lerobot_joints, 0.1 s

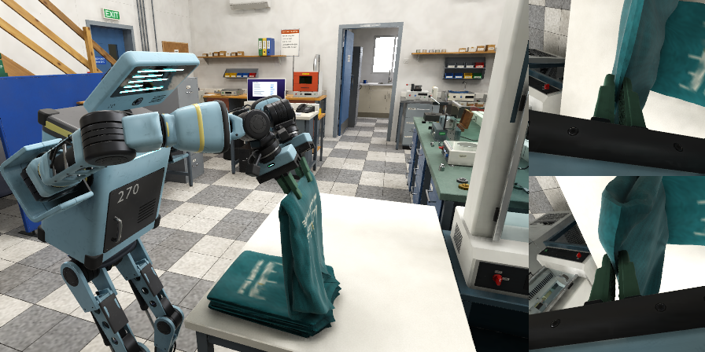R joints 136 16 -111 70 -75 60 -41, 658 -64 376, 47 20 -86, -88 -1 -48, 6. L joints 121 19 -86 72 84 -75 -38, 655 63 377, 48 -21 -85, -87 -1 -49, 7. Torso joints 470. Base. Camera 868 -827 696, -34 88 -32, 93 35 -1
{"right_j1.pos": 135.7, "right_j2.pos": 16.1, "right_j3.pos": -111.3, "right_j4.pos": 70.0, "right_j5.pos": -75.5, "right_j6.pos": 60.4, "right_j7.pos": -41.1, "right_grip.pos": 6, "left_j1.pos": 121.3, "left_j2.pos": 18.9, "left_j3.pos": -85.7, "left_j4.pos": 71.5, "left_j5.pos": 83.5, "left_j6.pos": -74.5, "left_j7.pos": -38.1, "left_grip.pos": 6, "t1.pos": 470.1, "forward.pos": 0.0, "left.pos": 0.0, "turn_left.pos": 0.0}

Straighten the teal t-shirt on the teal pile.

{"right_j1.pos": 136.3, "right_j2.pos": 14.4, "right_j3.pos": -109.2, "right_j4.pos": 64.2, "right_j5.pos": -72.0, "right_j6.pos": 65.3, "right_j7.pos": -45.4, "right_grip.pos": 0, "left_j1.pos": 124.2, "left_j2.pos": 16.7, "left_j3.pos": -86.0, "left_j4.pos": 65.8, "left_j5.pos": 87.9, "left_j6.pos": -77.4, "left_j7.pos": -41.1, "left_grip.pos": 0, "t1.pos": 468.9, "forward.pos": 0.0, "left.pos": -0.1, "turn_left.pos": 0.0}
